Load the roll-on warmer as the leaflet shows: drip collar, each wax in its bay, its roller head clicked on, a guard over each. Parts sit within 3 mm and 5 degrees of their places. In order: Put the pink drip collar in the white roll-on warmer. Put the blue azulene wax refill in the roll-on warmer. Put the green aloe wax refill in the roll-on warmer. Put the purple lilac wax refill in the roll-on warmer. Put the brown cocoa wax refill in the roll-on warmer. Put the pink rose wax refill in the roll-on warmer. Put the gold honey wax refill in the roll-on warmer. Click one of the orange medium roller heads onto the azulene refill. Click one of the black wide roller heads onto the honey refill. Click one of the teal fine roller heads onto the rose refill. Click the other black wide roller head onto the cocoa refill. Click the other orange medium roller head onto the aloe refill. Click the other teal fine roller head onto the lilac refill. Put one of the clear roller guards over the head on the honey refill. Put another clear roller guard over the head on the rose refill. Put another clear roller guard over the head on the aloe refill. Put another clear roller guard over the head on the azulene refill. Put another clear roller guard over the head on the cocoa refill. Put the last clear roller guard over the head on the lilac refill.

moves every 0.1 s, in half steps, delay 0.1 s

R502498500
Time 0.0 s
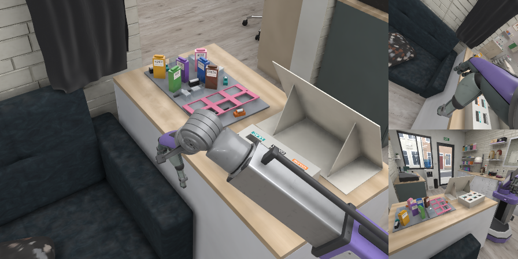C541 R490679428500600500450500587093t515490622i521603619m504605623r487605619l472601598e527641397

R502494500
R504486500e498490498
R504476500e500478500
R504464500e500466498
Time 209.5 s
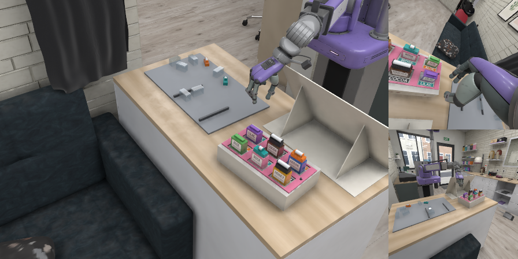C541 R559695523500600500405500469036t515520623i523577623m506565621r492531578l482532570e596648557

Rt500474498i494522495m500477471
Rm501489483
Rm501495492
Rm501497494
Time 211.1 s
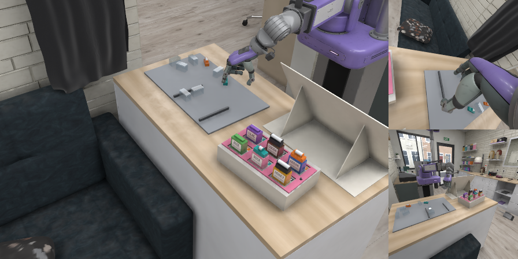C541 R539700556500600500402500520040t515509622i516592621m507536587r492531578l482532570e583652573

R453524598500540500500t500507500i499493501
R457524599500540502500i500491501
R459524601502540502500t500503500i500490501
R463524603502542500500t500503500i500491500
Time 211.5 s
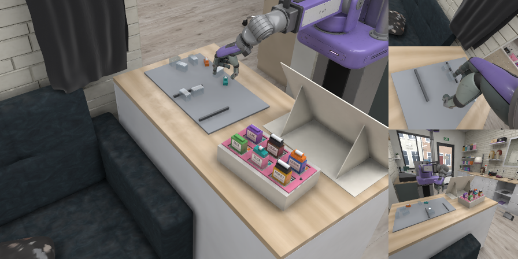C541 R531704573500600499410500543029t515516622i515584623m507536587r492531578l482532570e577655581

R465526603502542500500t500504500i500494500
R469526604502542500500i500496500
R471526608502540500500t500499500
R478526612500540500500t500499500
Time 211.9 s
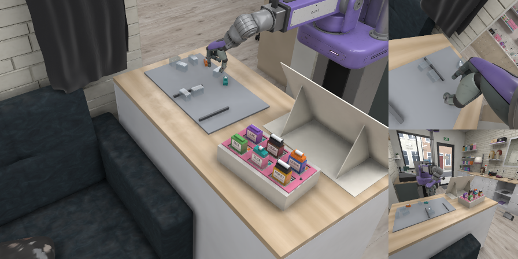C541 R523710597500600500429501570021t515519622i515575623m507536587r492531578l482532570e566661595

R482524614500540502500t500501500i500499500
R488524617502542502500t501505499i501492499m500500499
R492524617502542500500t500501500i500499500m499500500
R494526617502540500500t500501500i500502500
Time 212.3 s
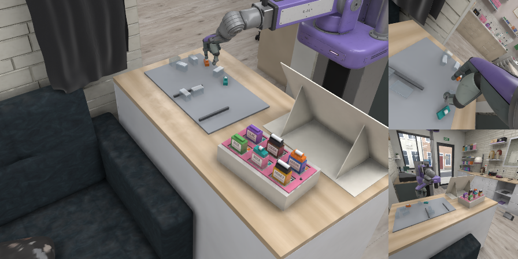C541 R521715617500600499448500586017t515521622i516571623m507536587r492531578l482532570e562664605

R494526619502540500500t500499500
R494524615502540500500
R494522611502538500500
R496524588502530500500
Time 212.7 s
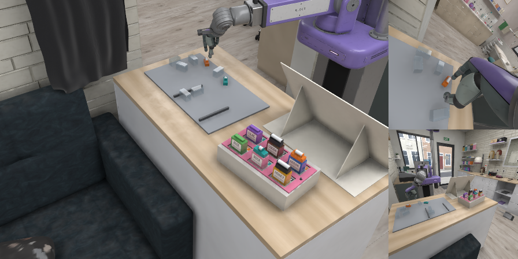C541 R519720641500600499474501597020t515521622i515574623m506536587r492531578l482532570e555668621

R498530558502520500500
R500526528502510500500
R499512510
R500502504
